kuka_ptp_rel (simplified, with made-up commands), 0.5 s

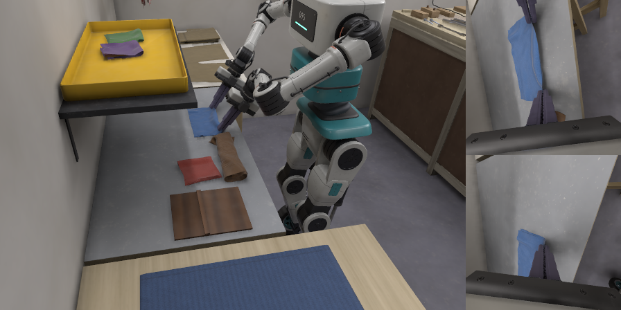R joints 17 74 -61 127 -164 45 -17, 404 -277 19, 57 15 -81, -82 2 -57, 2. L joints 60 3 -105 101 22 -84 16, 406 -82 19, 57 -12 -82, -82 2 -57, 2. Torso joints 402. Base. Camera 657 1172 756, -19 -80 -56, -97 22 1

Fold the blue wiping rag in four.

R: PTP_REL {A1 1.04, A2 -0.22, A3 0.14, A4 -0.26, A5 1.75, A6 0.35, A7 -1.15}
R: GRIP(15.5)
L: PTP_REL {A1 0.45, A2 0.11, A3 0.57, A4 -0.31, A5 0.68, A6 0.33, A7 -0.68}
L: GRIP(20.3)
